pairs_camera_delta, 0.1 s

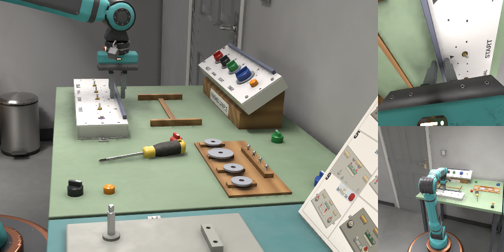R -205 -91 1533, -4 95 31, -98 3 -22, 19. Base. Camera 448, 4 -95 -31

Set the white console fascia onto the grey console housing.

position x=+0 y=-6 z=-2 grip=+1 | base forward=+0 left=+0 turn_left=+0.0
